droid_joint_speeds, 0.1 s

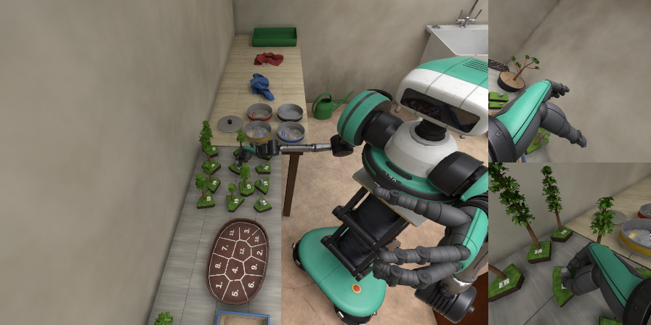R joints -20 13 36 114 -7 -54 96, 350 -587 46, 67 -11 -73, -17 -99 -1, 5, tips 15 31 124, 16 58 125, 6 44 70, -10 40 61, -21 40 55. L joints 71 12 -6 116 23 -86 94, 524 130 681, 61 -79 -2, -79 -60 -13, 96, tips 15 12 123, 21 -106 124, 4 -106 125, -13 -107 122, -28 -104 102. Torso joints 296. Base. Camera 763 171 1001, -34 -58 -74, -83 56 -5

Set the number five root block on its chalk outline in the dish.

[-0.02, -0.01, 0.01, 0.07, 0.00, -0.04, -0.01, 1.00, 0.000, 0.000, 0.000, 0.000, 0.000, 0.000, 0.000, 0.001, -0.010, 0.001, 0.000, -0.019, 0.001, 0.004, -0.010, 0.00, 0.00, 0.00, 0.00, 0.00, 0.00, 0.00, 0.00, 0.000, 0.000, 0.000, 0.000, 0.000, 0.000, 0.000, 0.000, 0.000, 0.000, 0.000, 0.000, 0.000, 0.000, 0.000, 0.000, 0.000, 0.000, 0.00]
